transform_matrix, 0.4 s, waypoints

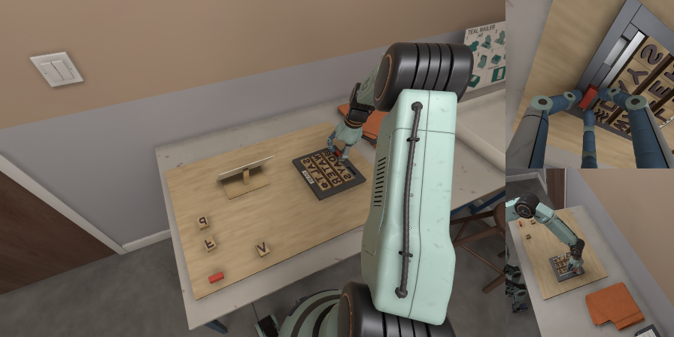R 452 -362 52, 2 0 -100, -1 100 0, 31, tips 0 -22 147, 22 11 147, -22 11 147. Base. Camera 41 180 711, 56 -25 -79, -40 -92 0
matrix: -1.000 -0.013 0.021 0.452 -0.013 1.000 -0.003 -0.362 -0.021 -0.003 -1.000 0.052; gripper: 0.031; thumb: 0.000 -0.022 0.147; index: 0.022 0.011 0.147; middle: -0.022 0.011 0.147
base: 0.000 0.000 0.000

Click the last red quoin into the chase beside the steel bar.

matrix: -0.992 0.125 0.026 0.433 0.125 0.992 0.002 -0.313 -0.025 0.005 -1.000 0.085; gripper: 0.035; thumb: 0.000 -0.025 0.147; index: 0.022 0.013 0.146; middle: -0.022 0.012 0.146
